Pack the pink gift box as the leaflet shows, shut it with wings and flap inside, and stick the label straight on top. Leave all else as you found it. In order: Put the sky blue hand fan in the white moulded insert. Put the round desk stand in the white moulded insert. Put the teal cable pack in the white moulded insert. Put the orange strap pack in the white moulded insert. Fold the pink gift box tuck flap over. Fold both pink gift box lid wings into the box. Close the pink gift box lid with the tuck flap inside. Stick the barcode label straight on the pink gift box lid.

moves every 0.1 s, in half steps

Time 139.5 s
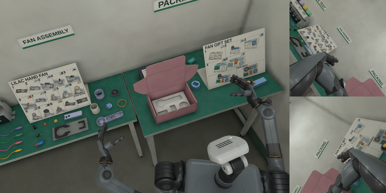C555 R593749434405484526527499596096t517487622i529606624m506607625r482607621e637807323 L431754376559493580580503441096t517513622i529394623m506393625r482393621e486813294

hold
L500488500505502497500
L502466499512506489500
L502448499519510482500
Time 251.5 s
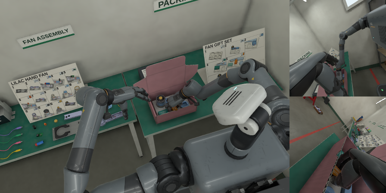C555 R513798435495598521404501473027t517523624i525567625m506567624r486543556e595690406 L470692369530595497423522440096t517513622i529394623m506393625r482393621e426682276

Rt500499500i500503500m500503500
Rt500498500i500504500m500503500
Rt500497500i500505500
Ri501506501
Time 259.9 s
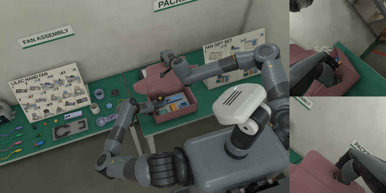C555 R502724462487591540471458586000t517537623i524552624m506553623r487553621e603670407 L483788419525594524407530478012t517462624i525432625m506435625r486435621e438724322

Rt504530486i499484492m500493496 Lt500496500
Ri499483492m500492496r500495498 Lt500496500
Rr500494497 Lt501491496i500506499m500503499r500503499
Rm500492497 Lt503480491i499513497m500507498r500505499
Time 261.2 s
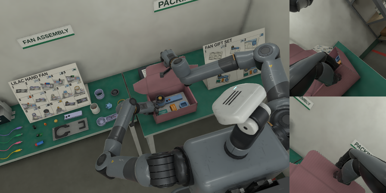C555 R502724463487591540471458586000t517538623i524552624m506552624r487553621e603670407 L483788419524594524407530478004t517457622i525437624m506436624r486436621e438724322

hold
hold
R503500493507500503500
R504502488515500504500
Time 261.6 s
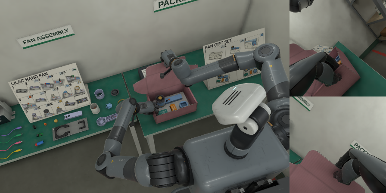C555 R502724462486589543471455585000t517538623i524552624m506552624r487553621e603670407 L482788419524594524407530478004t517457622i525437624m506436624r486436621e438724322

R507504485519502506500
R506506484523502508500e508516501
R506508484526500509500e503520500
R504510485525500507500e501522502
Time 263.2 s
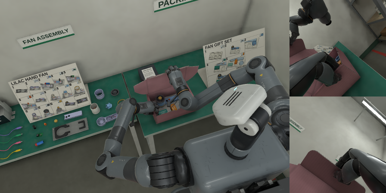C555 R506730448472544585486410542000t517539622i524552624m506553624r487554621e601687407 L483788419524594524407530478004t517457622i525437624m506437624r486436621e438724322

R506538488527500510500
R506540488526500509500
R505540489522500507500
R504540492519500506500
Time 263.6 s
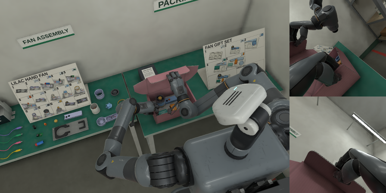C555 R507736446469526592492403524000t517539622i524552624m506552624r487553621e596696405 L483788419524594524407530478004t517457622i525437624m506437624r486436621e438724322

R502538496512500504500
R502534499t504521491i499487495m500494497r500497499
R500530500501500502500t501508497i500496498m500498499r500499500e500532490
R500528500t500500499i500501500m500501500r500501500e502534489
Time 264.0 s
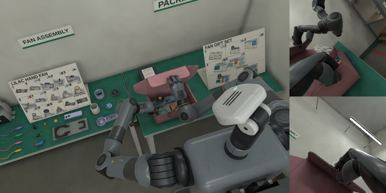C555 R508742445469520593494402519000t517537623i524552624m506552624r487552620e594703403 L483788419524594524407530478004t517457622i525437624m506437624r486436621e438724322

R500524503t500500499i500502500m500502500r500502500e503526490
R500522503t500500499i500502500m500502500r500503500e503522490
R500522503t500499500i500502500m500502500r500503500
R499524506t500495501i501506500m500506500r499508500
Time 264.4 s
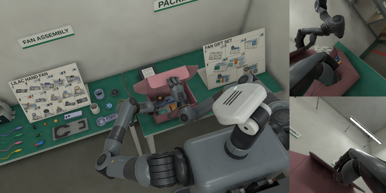C555 R508745446469520593494402519005t517536622i524557625m506557624r487556621e595707401 L483788419524594524407530478004t517457622i525437624m506437624r486436621e438724322

R497526507t500488501i501514500m500513500r499513500
R497528507496500498500i501515499m500513499r499512500
R497526507493500497500t500494500i501511498m500511499r499507500
R499526508493502497500t500498500i501506498
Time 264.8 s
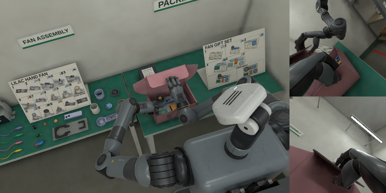C555 R507751447469522592493403521032t516525623i526574624m506574624r485571621e594710400 L483788419524594524407530478004t517457622i525437624m506437624r486436621e438724322

R497526510493502497500i500502499
R496524512492500496500i500497500m500499500 Lt505475487m500511495r500506498
R496522512490500497500i499495501m500497500
R496520515492500499500i499495501m500496500r500497500
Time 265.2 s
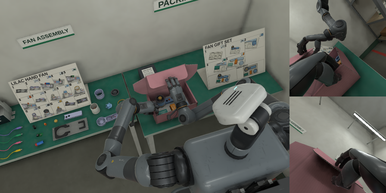C555 R506755449470527591491404526033t516524623i526573624m506576624r485571621e593712399 L483788419524594524407530478004t517457622i525437624m506437624r486436621e438724322

R496518515492500499500i500495501m500494500r500497500
R496516512493500497500m500493500r500499500
R499510508i500495500m500493500
Rm500493500
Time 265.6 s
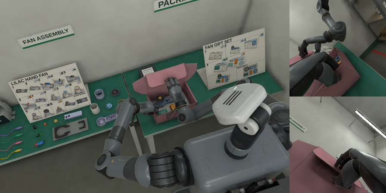C555 R506757451470530591491405528029t516524623i525568625m506572625r485569621e593713398 L483788419524594524407530478004t517457622i525437624m506437624r486436621e438724322

hold
Ri500501500m500494499
hold
R504500492t500496500i501506500m500500498r500505500 Lt503485494i499508498m500507498r500504499
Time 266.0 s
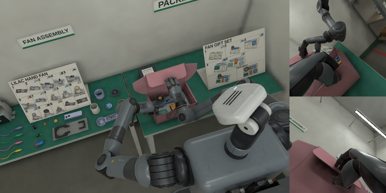C555 R506757450470530591491405528028t516524623i525568625m506569625r485569621e593713398 L483788419524594524407530478004t517457622i525437624m506437624r486436621e438724322

R511490468t500495500i501506500m500502498e513488508 Lt500497499i500501500m500501500r500501500
R520478445m500503499e522482511 Lt500501500i500499500m500499500r500499500
R523470432m500502500e529484509 Lt500501500i500499500m500499500r500498500
R532468434496500501500m500501500e535484507 L500498500t500501500i500498500m500498500r500498500
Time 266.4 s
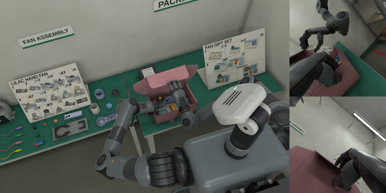C555 R510752438470531590490405529037t516520623i526574625m506573624r485574621e597710400 L483788419524594524407530478009t517460623i525434624m506435625r486434621e438724322

R545468449485500503500e551476510 Lt500502500i500498500m500498500r500497500
R558470474477498506500e569466510 L499488498t500512500i501492500m500493499r499493500
R564476501473496510500m500501501e581456507 L492462496t500515500i501492500r500495500
R569480518466496511500e589448501 L482436495499496498500t500509500i500497500m500499500r500501500
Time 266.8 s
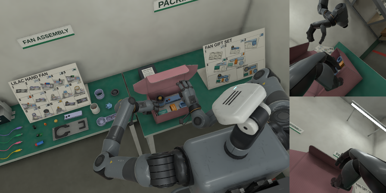C555 R522746434466545582494411546038t516520623i526574625m506574624r485574621e611702402 L481782419524594524407530478028t517472623i526427624m506428624r485428621e436722321

R568482523465496510500e591442494 L477426495495490496500t500509500i500495500m500496500r500497500
R568482523466494511500e592440484 L472432495489482495500t500507500i500495500m500496500
R568482523468494513500e590438475 L469446497485474496500i500497500m500497500
R566482524468496513500e587436468 L470458496484470494500i500501500
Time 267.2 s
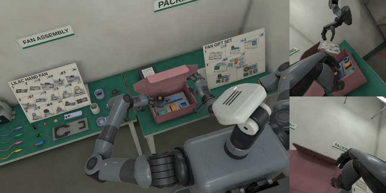C555 R537743439458561567499426567038t516520623i526574625m506574625r485574621e631689399 L475769418524595520413530461038t517479623i526423624m506425624r485426621e431715316

R566484527466496514500e583438458 L469462497483470493500i500503500
R562486529466496514500e575444454 L469464497481470494500
R556488534467494516500e566446451 L469464497481468494500
R549492541467494516500 L470464499484468494500
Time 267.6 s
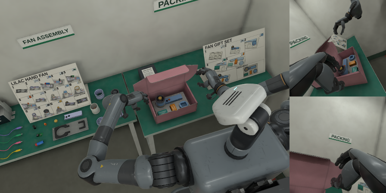C555 R549741445448570548504446584038t516520623i526574625m506574625r485574621e647677390 L468761417524596512426526437037t517480623i526426624m506426624r485425621e427708312

R540496550469496515500 L469464497484470494500
R532500556469496515500e528494470 L469464497483470493500
R528504564467494516500e523510477 L467466499485468489500e488462484
R521508568468494517500e512524489 L467466499486468488500
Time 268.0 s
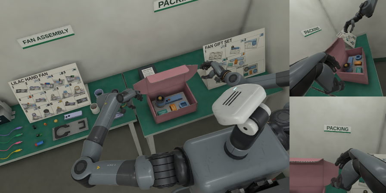C555 R556741457438573528505468595038t516520623i526574625m506574625r485574621e654675383 L461753416529596506445522419037t517480623i526426624m506426624r485425621e424700308

R518508571468496517500e503530500 L468466496488470486500
R516512572468496517500e494540509 L468466496490470485500
R513512571471496518500e486542515 L469466497488470484500
R511510564474496518500 L470468499488470484500
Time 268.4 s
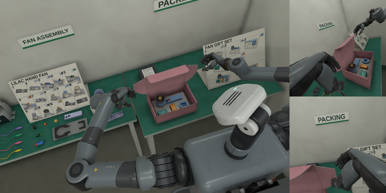C555 R559743472427568509504492600038t516520623i526574625m506574625r485574621e652682384 L455746416538592505468518407037t517480623i526426624m506426624r485425621e422694304

R509504550480496514500 L472470502491468484500
R507504531487498509500 L475476506491468484500
R504502512 L479480508493470483500
L482484513493470483500
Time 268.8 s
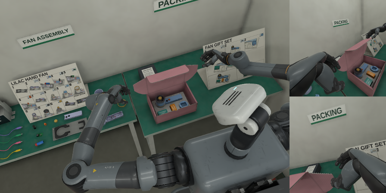C555 R560743477423564502503500600038t516520623i526574625m506574625r485574621e650685387 L450741417547588509493514401037t517480623i526426624m506426624r485425621e422689301

R500500500 L485488518493468483500
L488492525495468482500
L494500529495470482500
L497504534496468481500
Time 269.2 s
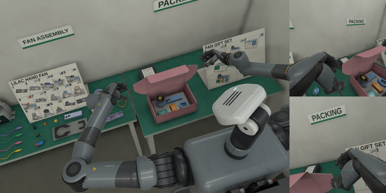C555 R560743477423564502503500600038t516520623i526574625m506574625r485574621e649686387 L448740423556581517518508402037t517480623i526426624m506426624r485425621e421688302

L499508537497468482500
L500508539500468483500
L503512539503468480500e504528517
L504514541503468480500
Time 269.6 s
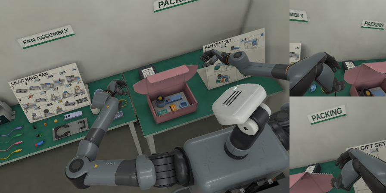C555 R560743477423564502503500600038t516520623i526574625m506574625r485574621e649685387 L448742432561573531542504409037t517480623i526426624m506426624r485425621e422692306

L507514541505470482500
L507514537505472482500
L502510528504476488500
L502506516501484492500
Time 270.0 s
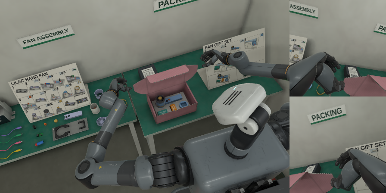C555 R560743477423564502503500600038t516520623i526574625m506574625r485574621e649686387 L449744440561566544558500419037t517480623i526426624m506426624r485425621e425705309

L500504507
L500500503502498499500
L500500500
hold
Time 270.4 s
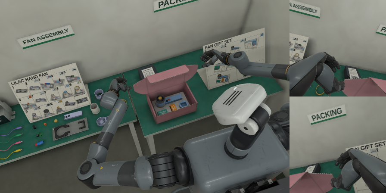C555 R560743477423564502503500600038t516520623i526574625m506574625r485574621e649686387 L449744441561564546560500420037t517480623i526426624m506426624r485425621e427708309

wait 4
L500502500
hold
hold
hold
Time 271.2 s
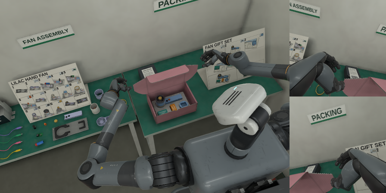C555 R560743477423564502503500600038t516520623i526574625m506574625r485574621e649686387 L449744441561564546560500420037t517480623i526426624m506426624r485425621e427708309

R493506500t500504500i500496500m500495500r500495500 L507506503t500497500i500504500m500504500r500505500
R484514499i500495500 L515514507i499509500r501506500
R474522498t500504500i500495500m500494500r500495500 L522524511500498500500t500497500i500504500m500505500r501506500
R466528497500502500500t500503501i500495500m500494500r500495500 L530530515t500497500i500504500m500504500r500505499
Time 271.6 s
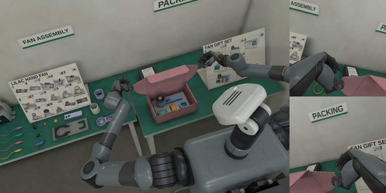C555 R555747477423564502503500600028t516524623i526569625m506568625r485569621e648688388 L453748443561565546560500420029t517477623i525432624m506431624r486432621e428712311

R463532497t500503501i500496500m500496500e481528511 L534536517i500503500m500504500
R465530495t500504500i500497500e483532507 L532534517500498500500t500497500m500504500r500502500
R472524495i500498499m500499499e486528505 L526526513t500497500
R482516498i500499500e491520501 L517516507t500497500
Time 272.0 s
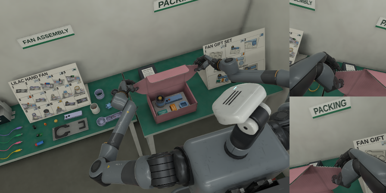C555 R549753477423564503504500600021t517528624i525565624m506565624r486565621e644694390 L459754446561565547561500421022t517473623i525435624m506435624r486434621e434720314

R490508500500502500500e494512502 L510508503i500502500
Re497502502 Lt500494499i500504499m500502499
Rm500501501 Lt501490497i500506498m500503499
Rt500502500i500497500m500498501r500497500 Lt500494499i500504499r501507500
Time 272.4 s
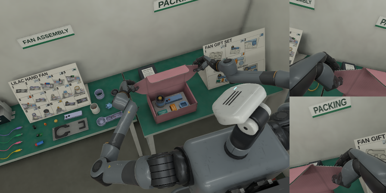C555 R548753477423564503504500600020t517528624i525565625m506565625r486565621e643695391 L460755446561564547561500421011t517466621i525440623m506437624r486435621e434722315

Rt500505500i500495500m500496500r500495500 Lt500495499i500503500m500503500
Ri500495500m500494500r500495500 Lt500497500i500503500r501506500
Rt500505500i499495500m500495500r500500499 Lt500496499i500503499m500503499r500504500
Rt500504500i499495500m500495500r500501500 Lt500496499i500503499m500503499r500503500
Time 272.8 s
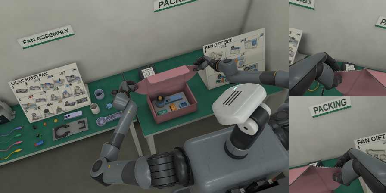C555 R548753477423564503504500600009t517534624i525559625m506559625r486562621e643695391 L460755446561565547561500421004t517462621i524443623m506440623r486442621e434722315

Rt500504500i499494500m500495500 Li500503500r500503499
Rt500504500i499494500m500495500r500501500 Lt500499500i500501500m500502500
Rt500501500i500496500m500499500r500499500 Lt500501501i500500501
Rt501504499i500498499m500499499 Lr500502500
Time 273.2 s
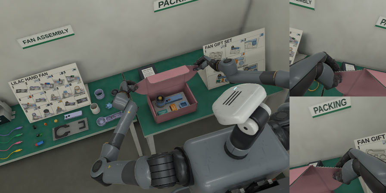C555 R548753477423564503504500600002t516535624i524552625m506556625r486562621e643695391 L460755446560565547561500421003t517462622i524444623m506441624r487444621e434722315

Rt501509497i500497498m500497498 Lt501499500i500501500
Rt501511496i500496497m500496498r500498499 Lt501497499m500502500r500502500
Rm500496498 Li500502499r500502500
Rt502510497i500495498m500495498
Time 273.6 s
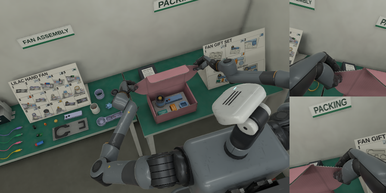C555 R548753477423564503504500600000t516538623i524552624m506556625r486561620e643695391 L460755446560565547561500421002t518462622i524445623m506442624r487445621e434722315

Rr500499500 Lt500497499m500502500
Rm500495498
Lt500496499
Li500502500m500502499
R502500496500504500500 L505500497500496500500t500495499
R504500488500510500500 L508502490500490500500i500503500
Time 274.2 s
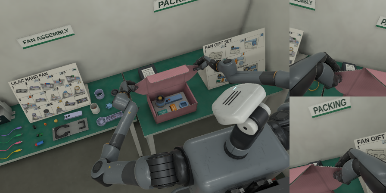C555 R548753476424564505506500600000t517538623i524552624m506556625r486561621e643695390 L460755446559565548563500422001t517461622i524446624m506442624r487445621e435722314

R504500478500514500500e516510484 L513502481500484497500t501494498i500503499m500503499
R504500470500518500500e518518480 L516502474500482497500t501493498i500504499m500504499r500502499
R500500468500520500500e515522480 L520504473500480500500
R495500469500520500500 L523504477500480500500
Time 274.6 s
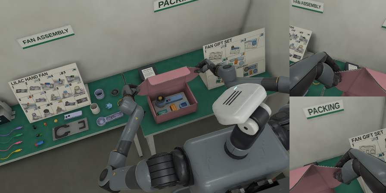C555 R549754471425565516520500598000t516538623i524552624m506556625r486562621e647698387 L463755441552565556573501431000t517460622i524446624m506443624r487445621e441731309

R493498469498518501500 L524502478499482498500t501493498
R489498466498518501500e505526487 L525502480500482497500i500505499m500505499r500501500e531532485
R484498467501518502500e500536486 L526504482502480499500
R483500468501520502500 L529504482500480500500
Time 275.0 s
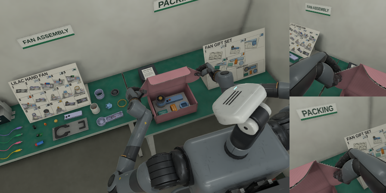C555 R549754465428565526534499594000t517539623i524553624m506555625r486561621e648703383 L467755437544564563582500443000t517460622i524445625m506444625r487446621e448738306

R479500471500520500500 L528504485500480500500i500506497m500503498r500502499
R479502473500518500500 L528506488500480500500
R476502473500518500500e482538498 L529506489499482498500
R474502474498518501500e478544496 L530506491499482498500
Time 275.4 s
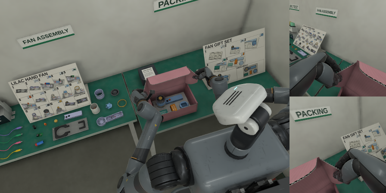C555 R546754460433565537548500588000t517538623i524554624m506553624r486561621e646709383 L472755435534564569590500455000t518461622i524444624m506445623r487448620e457744305

R474502477498516501500e474540498 L530506494500482500500
R473502480500516500500e471532504 L529506496500482500500m500501500
R472502481501516502500e465532505 L530508498500482500500
R470502482501516502500t500510497m500499500r500499500e461538503 L532508500500482500500
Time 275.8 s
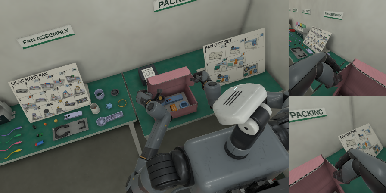C555 R542754456439564546560500580000t518538623i524556625m506553624r486561621e640716383 L478755434524564573595500469000t519461622i524444624m506446624r487448620e465748307

R467502481500516500500e456546497 L532508500499482498500
R465504481500516500500e451546496 L530510501499482498500
R466508480500514500500e456538497 L529512499500486500500
R472510478500508500500e468532493 L526514499500490500500
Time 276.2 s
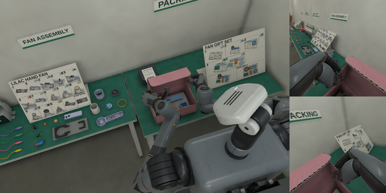C555 R538755453446564554570499571002t519538624i525559626m506554625r486560621e631725382 L483756433514564576598501481001t520462623i524442625m506446623r487448620e472751311

R478516476500502503500t498510497m500499499r500499500e483532480 L521520492500496500500t497492497i499508498m500501500
R487522475502496506500e497534465 L516528484503500498500
R493528473506494508500e506536457 L511534478506502498500
R494530475506494508500e507536454 L509536479508504497500
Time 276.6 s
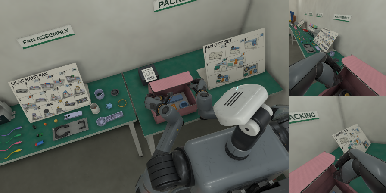C555 R538759448445560558572499570004t518537624i525561626m506555625r486559621e630732375 L485760429512560579599501484002t518463623i525441625m506447623r487448620e474752307

R495534479506494508500e506534449 L509538481509504496500
R496536481507494510500e505532448 L507540483509504496500
R500540483508496511500e504532446 L505542482512502496500
R504544485509498513500e501530446 L501546480515500497500
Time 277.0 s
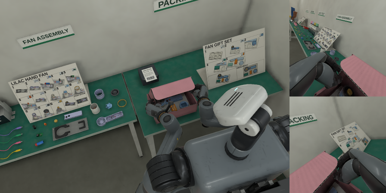C555 R540765444441552562572499570004t516537624i525560626m506555624r486559621e631740364 L486766425513551585599500484002t517463623i524442625m506446624r487448620e474752299

R505544487511502512500e498528445 L499546481515498497500
R506542488510504510500e492526447 L496544483512496496500
R504532492506502508500e491518460 L496532488508496497500
Re496508481
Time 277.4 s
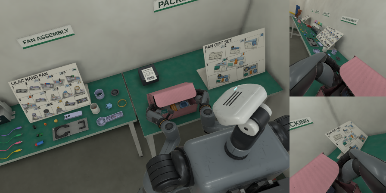C555 R542771442440544567574500567002t515538624i524558626m506554624r486559621e630745353 L485773421511544589599500488001t516462623i524443625m506446624r487448620e474751294

Lt502491497
hold
hold
R498502501500500500500t503510496i499489496r500499500
hold
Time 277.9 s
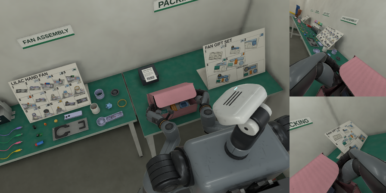C555 R543771442440543567575500567002t515538623i524557625m506555624r486559621e630745352 L485773421511544589599500488001t516462623i524443625m506446624r487448620e474751294

Rt503509497i499487496
R496502501
R500500500500500500500i499489496r500499500
hold
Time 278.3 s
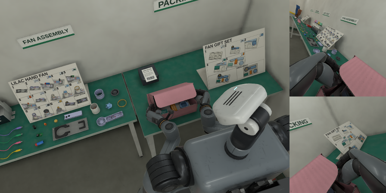C555 R544771442441543568575499566001t515537623i524556625m506554624r486558621e630745352 L485773421511544589599500488001t516462623i524443625m506446624r487448620e474751294

Rt503510497i499488495m500499500
hold
Lt503491497i499508497m500500499
Rt502505499i499494498
Rt499500500i500501500m500500499
Rt500499500m500501500r500501500
R496502501t500499500i500501500m500502500r500502500
Rt500498500i500501500m500503500r500503500
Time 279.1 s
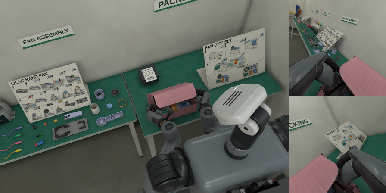C555 R543771442441543568575500566005t515536623i524558626m506556624r486558621e630745352 L485773421511544589599500488001t517462623i524444625m506446623r487448620e474751294

Rt500497500i500502500m500503500r500504500
Rt501491500i501510499m500509500r499509500
Rt501493500i501510499m500509500r499507500
Rt501495500r500503500
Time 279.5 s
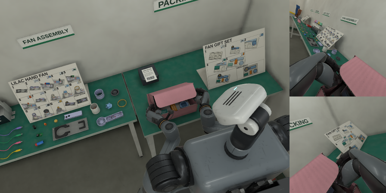C555 R543771442440543568575500566021t516528623i525568625m506565624r486567621e630745352 L485773421511544589599500488001t517462623i524444625m506446623r487448620e474751294

Ri500501499 L501504502
Ri500498500
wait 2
Ri500499500r500501500
R509494491499496498500e511500485
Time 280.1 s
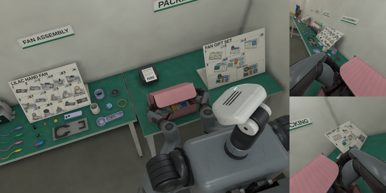C555 R543771441440543567575499567022t516528623i525566625m506566624r486566621e630745352 L485773421511544589599500488001t517462622i524444625m506446623r487448620e474751294

R522484475496494498500e519504455
R529476472494490495500t500494500i501506500m500506500r499506500e527502444
R533474484492482489500t500488500i501511500m500512500r499511500e536490457
R535474497490476482500t500484500i501516500m500516500r499513501e549476483
